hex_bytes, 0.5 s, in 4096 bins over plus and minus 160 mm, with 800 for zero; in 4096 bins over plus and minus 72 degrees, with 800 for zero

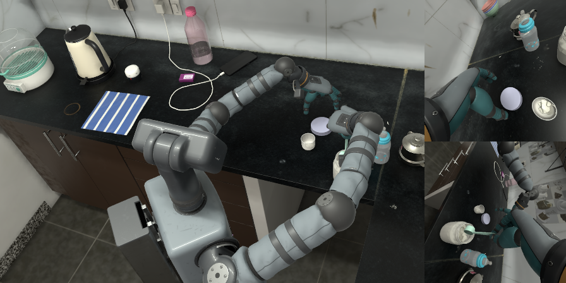R 193 998 854, 33 88 35, -72 0 69, 0, tips 15 42 124, 16 53 125, 6 45 63, -10 43 56, -22 42 51. L 152 1103 1076, 0 100 0, -99 0 -11, 85, tips 15 3 125, 23 -97 126, 6 -97 125, -10 -40 66, -22 -39 60. Camera 2060, -15 74 66, 98 19 0

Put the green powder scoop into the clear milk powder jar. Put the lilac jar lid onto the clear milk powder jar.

80380380180880680EFF98008008008008008008008008008008008008008008008248129778008008001C0800800800800800800800800800800800800800800800
